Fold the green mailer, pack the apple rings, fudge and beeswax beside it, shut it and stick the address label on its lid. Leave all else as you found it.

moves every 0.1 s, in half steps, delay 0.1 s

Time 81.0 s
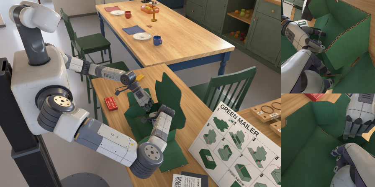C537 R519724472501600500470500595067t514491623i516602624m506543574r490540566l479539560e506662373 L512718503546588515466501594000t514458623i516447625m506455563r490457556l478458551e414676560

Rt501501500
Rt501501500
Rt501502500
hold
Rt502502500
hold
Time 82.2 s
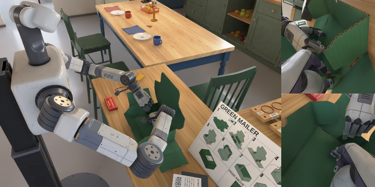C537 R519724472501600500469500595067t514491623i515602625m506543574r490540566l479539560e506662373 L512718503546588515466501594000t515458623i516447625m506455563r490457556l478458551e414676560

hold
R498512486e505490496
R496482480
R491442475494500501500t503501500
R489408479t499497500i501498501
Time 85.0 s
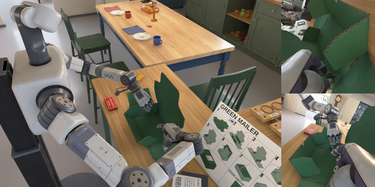C537 R525703436460587529481461590072t517488623i516607623m506543575r490540566l479539560e495657346 L512718503546588516467500594000t515458623i516447625m506455563r490457556l478458551e414676560

Rt558560486i507526485m497538549r498515541l499503521
Rt548583465i509531478m498592537r493562552l491530543
Rt506587453i508522482m499600507r493597526l481573529
Rt483559465m501567482r495589490l483578503
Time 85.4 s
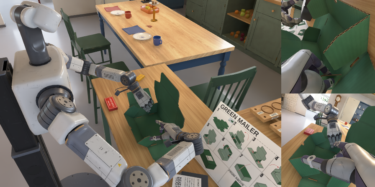C537 R525703436460587529481461590044t580573592i525638603m503625623r484596621l471569604e495657346 L512718503546588516467500594000t515458623i516447625m506455563r490457556l478458551e414676560

Rm501523485r498548477l487552483
Rt488509496i501504496m500510491r500514489l498519486
Rt494504499m500506494r500504495l500505495
R496518506498500505500r500502498l501502498
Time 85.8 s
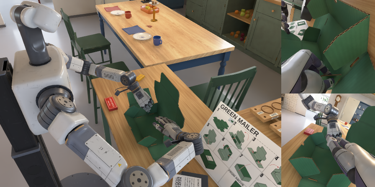C537 R525703436460587529481461590030t558602576i527644597m504652604r483643599l460622586e495657346 L512718503546588516467500594000t515458623i516447625m506455563r490457556l478458551e414676560

R491542515496500511500e507514521
R489560520495500513500t499501499m500501499
R490564522496500511500
R490556517497500508500
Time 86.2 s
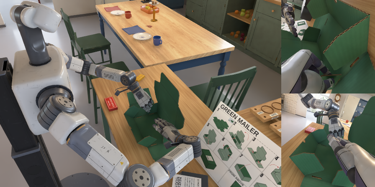C537 R523714439453584527484462591030t556604575i527644597m504654602r482645598l460623585e497661351 L512718503545588516467500594000t515458623i516447625m506455563r490457556l478458551e414676560

R494542511
R499530507
R498524505500500500500
R500518504
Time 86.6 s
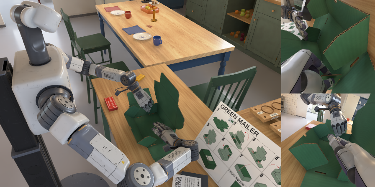C537 R522720441452584527484462591030t555604575i527644597m504654602r482645598l461624584e496665355 L512718503545588516466500594000t515458623i516447625m506455563r490457556l478458551e414676560

Lt505477489i505526486
Rl498498502
Rl497498502
Rl497498503
Rl496497503 Lt503484494i503517492
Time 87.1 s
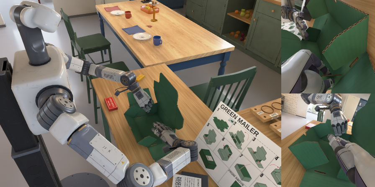C537 R522720442453584527484461591030t555604575i527644597m504654602r482645598l462624583e496665355 L512718503545588516466500594000t516458623i517447625m506455563r490457556l478458551e414676560

L503502501500500500500t501496499i501504499
L503490501t500502500i500498500
L495468498t500503500i500496500
Rl497497503 L484446494t500506500i499494500m500500501r500500501l500500501
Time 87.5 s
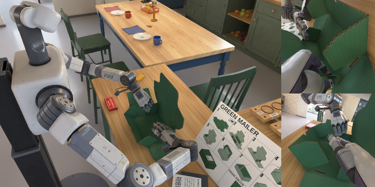C537 R522720442453584528484461591030t555604575i527644597m504654602r482645598l460623584e496665355 L512717503546588516466500594000t515461624i517445625m506455563r490457556l478458551e414675560

L476436491t500510500i499491500m500502504r500502504l501502503
L474436491500500504500t500508500i499493500m500503506r500501504l500501503
Rl498497504 L473442492498498516500i499496500m500500505r500502506l501502505
L471452493498496531500m500500503l500501503
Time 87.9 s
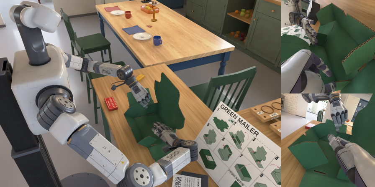C537 R522720442454584528484461591030t555604575i527644597m504654602r482645598l460623584e496665355 L507704502544588516466500594008t515470624i516437625m507457568r490459559l478459554e414671564

L473472492498496545500m500500502r500500504
R498514496494500507500l498497503 L476488495497496549500m500500502r500500502l500500502
L480498498497496549500m500500502r500500502
L484500498498496540500m500500502r500500502
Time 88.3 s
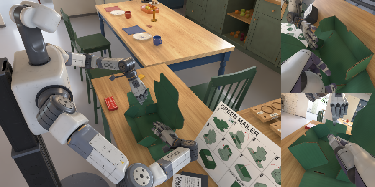C537 R522720442454584528483461591030t555604575i527644597m504654602r482645598l460623585e496665355 L499699500516598515465491593009t515471624i515436625m507457570r490459564l478461557e423667563

R499512498l498497503 L491500500500498524500m500500502r500500502l501500502
Lm500500502
Lm500500502
Rl498497503 Lm499499502
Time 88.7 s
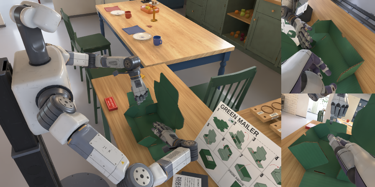C537 R522720442454584527483461591030t555604575i527644597m504654602r482645598l460623585e496665355 L497698500501599515465486593009t515471624i515436625m507457573r490460566l479461560e426666562

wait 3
L502502499
hold
Rl499498502 L502502499
L502502499
hold
Rl498498502
L497510497
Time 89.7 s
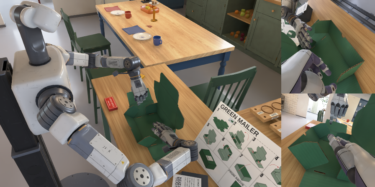C537 R522720442453584527484461591030t555604575i527644597m504654602r482645598l461622585e496665355 L497699500501599515465486593010t515471624i515436625m506456574r490460566l479461560e426666562

L486520493
L481530491
L481532491
Rl497498503 L483534492
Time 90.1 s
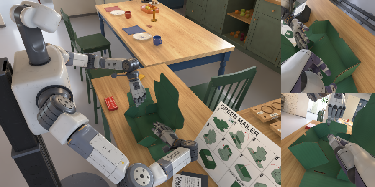C537 R522720442453584527484461591030t555604575i527644597m504654602r482645598l461623585e496665355 L494703499501599515466486593010t515471624i515436625m506456574r490460566l479461560e423668562

L489536494
L494528496
Rl497497503
hold
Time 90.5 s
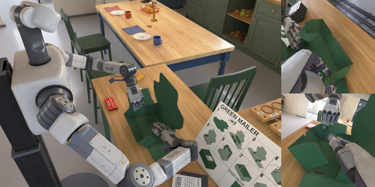C537 R522720442454584528483461591030t555604575i527644597m504654602r482645598l460624584e496665355 L491709497501599515465486593010t515471624i515436625m506456574r490460566l479461560e421670561

Rl497497503 L503502501
hold
Rl497497503 Lt500498500i500503500
Rl497498502 Lt499497500i500504500
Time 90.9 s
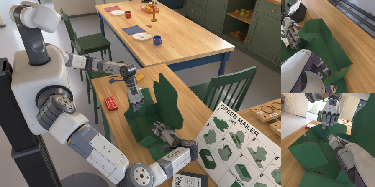C537 R522720442454584528483461591030t555604575i527644597m504654602r482645598l460623585e496665355 L491709497501599515465486593010t515471624i515436625m506456574r490460566l479461560e421670561

Rl497497502 Li501504500
Rl497498501 Lt500497500i501505500
Rl497499500 Li500504500
Rl498498501 Lt500497500i500504500
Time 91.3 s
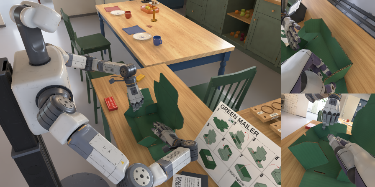C537 R522720441454584527483461591030t555604575i527644597m504654602r482645598l460623585e496665355 L491709498501599515465486593004t515467624i516441625m506456574r490460566l479461560e421670561

Rl498497502 Lt500502500i500505500
hold
Rl498499501 Lt500503501i501505500
Rl498500500 Lt501495499i501504498r500500499
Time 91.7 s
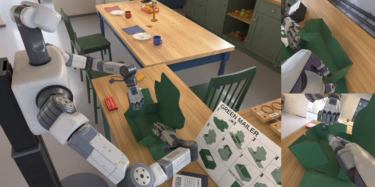C537 R522720442453584527484462591030t555604575i527644597m504654602r482645598l460622584e496665355 L491709498501599515465486593002t515468624i516446626m506456574r490460566l479461560e421670561

Rl498500500 Lt500498501i500501500
Lt500495500i500501500
Lt500493498i501508497m500500499l500500499
Rl499498503 Lt502481493i504520491m501500497r500500497l500500497
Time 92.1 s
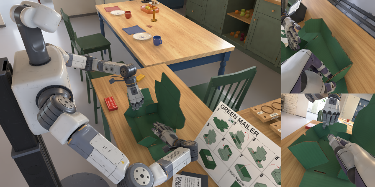C537 R522720442453584527484462591030t555604575i527644597m504654602r482645598l459624582e496665355 L491709498501599515465486593000t515465625i517448626m506456574r490460566l479461560e421670561

Lt503473488i506528485
Li505526486m500500497r500500497
Rl499497504 Lm500500497r500500497l501499498
Rl499496505 Lm500500497l501499498
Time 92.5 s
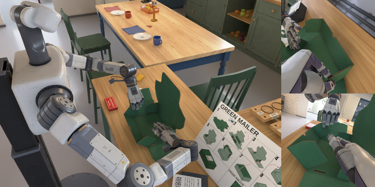C537 R522720442453584527484462591030t555604575i527644597m504654602r482645598l459624582e496665355 L491709497501599515465486593000t515463624i517451625m506456571r490460562l479461557e421670561

Rl499495506 Lm500500497r500500497l501499498
Rl499495506 Lm500500497r500500497l500500498
Rl499494507
Lm500500497r500499497l500500498
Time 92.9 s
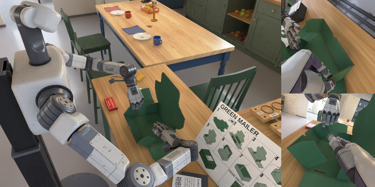C537 R522720442453584527484461591030t555604575i527644597m504654602r482645598l460622585e496665355 L491709497501599515465486593000t516463624i517451625m506456567r490460559l479460554e421670561

Rl499496505 L501500502
Lm500500497l500499498
Rl498496504 L501500502
Lm500499498r499499499
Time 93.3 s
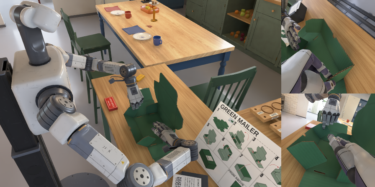C537 R522720442454584528483461591030t555604575i527644597m504654602r482645598l461622587e496665355 L491709498501599515465486593000t516463624i517451625m506456564r490459557l478459552e421670562

Rl497497503
hold
Rl497497502 L503502501
Rl497498502 L506504499499500503500
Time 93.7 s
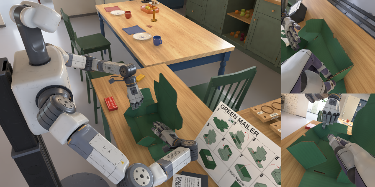C537 R522720442454584528483461591030t555604575i527644597m504654602r482645598l461621588e496665355 L491709498501599515465486593000t516463624i517451625m506455562r490458556l478459551e421670562

L516508502498500505500
Rl497498501 L533512505498500510500
Rl497498501 L548520510496500515500
L550528511495500518500
